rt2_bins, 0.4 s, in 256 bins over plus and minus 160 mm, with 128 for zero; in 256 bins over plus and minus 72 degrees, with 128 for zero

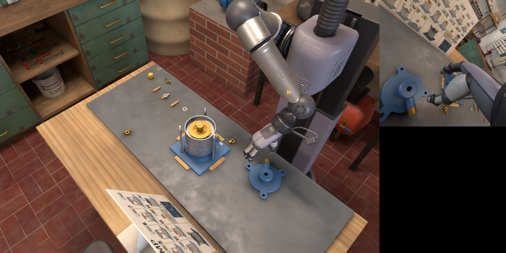R 408 80 995, 0 -1 -100, 91 -41 0, 58, tips 12 4 104, 20 75 105, 6 75 105, -9 34 55. Base. Camera 883 305 1755, -41 -47 -78, -73 68 -3

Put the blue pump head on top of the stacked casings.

0 121 146 104 128 129 139 71 128 128 128 128 128 128 128 128 128 128 128 128 128 128 128
